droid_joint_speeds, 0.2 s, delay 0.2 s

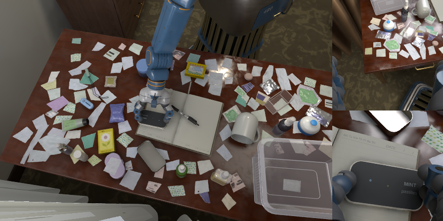R joints 46 48 -29 99 137 29 -63, 310 -676 39, 45 -45 -77, -63 -77 9, 77, tips 0 -51 116, 15 45 118, -15 54 118. L joints -22 9 -20 135 79 23 -37, 427 61 319, 47 -61 -64, -80 -61 0, 115, tips 0 72 116, 15 -71 117, -15 -71 117. Torso joints 179. Camera 610 -767 825, -34 17 -92, 53 85 -4

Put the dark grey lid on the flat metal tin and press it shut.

[-0.02, -0.13, 0.00, 0.08, -0.08, -0.05, 0.04, 0.46, 0.000, 0.000, 0.000, 0.000, 0.000, 0.000, 0.000, 0.000, 0.000, 0.00, 0.00, 0.00, 0.00, 0.00, 0.00, 0.00, 0.00, 0.000, 0.000, 0.000, 0.000, 0.000, 0.000, 0.000, 0.000, 0.000, 0.000]
